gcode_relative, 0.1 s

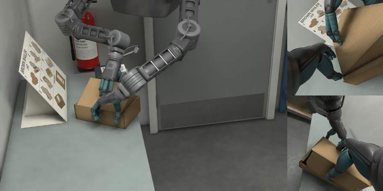R 565 128 921, 1 -1 -100, 100 5 1, 96, tips 15 -4 125, 21 107 123, 4 110 123, -12 102 120. L 688 160 875, 14 -9 -99, -8 99 -11, 62, tips 15 -8 124, 21 -85 125, 4 -85 125, -13 -86 122. Base. Camera 2001 1033 1897, -76 -41 -51, -44 90 -5

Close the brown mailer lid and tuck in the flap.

T1 G91 G1 X3.4 Y0.4 Z6.1 A0.1 B-1.1 C-0.1 S77.3
T2 G91 G1 X-1.4 Y-0.6 Z0.2 A0.0 B-0.1 C-0.4 S62.2
